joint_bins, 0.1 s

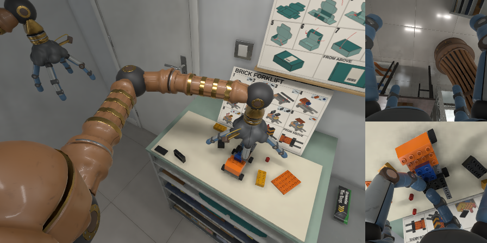R joints 16 88 93 110 93 88 87, 294 -762 103, 0 1 -100, 84 -55 -1, 7, tips 0 -14 163, 146 0 158, 0 13 163, -146 0 157. L joints 3 104 -85 64 -80 101 -28, 745 -120 335, 0 0 -100, 0 -100 0, 195, tips 0 110 179, 110 0 179, 0 -110 179, -110 0 179. Torso joints 307. Base. Camera -73 -448 748, 69 -14 -71, -29 -95 -9

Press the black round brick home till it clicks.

128 128 128 128 128 128 128 10 128 128 128 128 128 128 128 128 128 128 128 128 128 128 128 128 128 128 128 255 128 128 128 128 128 128 128 128 128 128 128 128 128 128 128 128
